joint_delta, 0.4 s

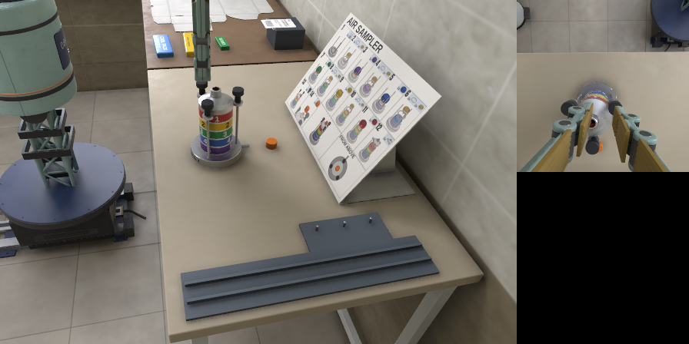R joints 49 35 104 0 41 -41, 524 -568 227, 0 0 -100, 14 99 0, 34. Torso joints 151. Base. Camera 430 -1359 632, 22 72 -66, 97 -23 7

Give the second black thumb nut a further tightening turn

R494493515502490153500 B500500500
